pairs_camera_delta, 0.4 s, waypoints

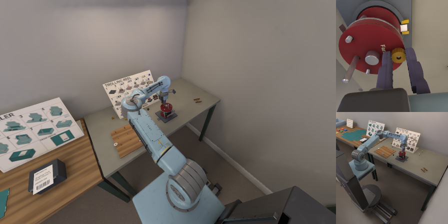R -31 -71 927, -1 72 70, -67 -52 53, 19. Base. Camera 1511, 0 -72 -70

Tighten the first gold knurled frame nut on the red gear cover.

position x=+0 y=+0 z=+0 rotation rx=+0.0 ry=+1.0 rz=+1.0 grip=+10 | base forward=+0 left=+0 turn_left=+0.0
